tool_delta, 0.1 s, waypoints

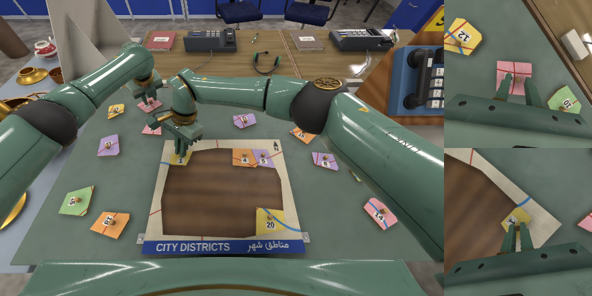R -131 463 285, -21 94 -28, -80 0 61, 10. L -289 469 535, -22 94 26, 76 0 65, 28. Base. Head 0 57. Camera 500, 0 84 54, 100 0 0

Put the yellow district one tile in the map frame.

R500501502500499499514 L500500504500500500472 B499500500 E500498
